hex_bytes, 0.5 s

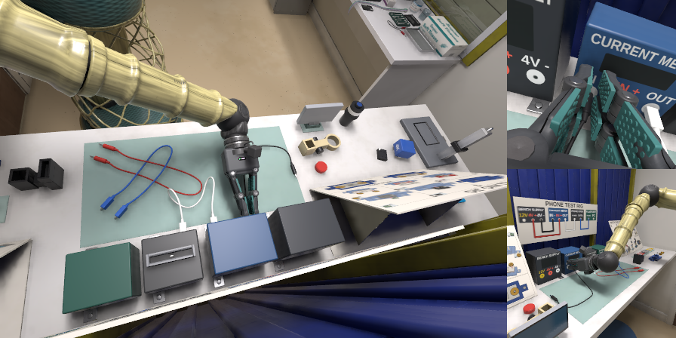R 100 561 180, 24 32 -92, -97 0 -26, 10. Base. Camera 1426, 18 88 45, 98 -20 0

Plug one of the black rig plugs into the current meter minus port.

7E98077BD800800800FFF800800800
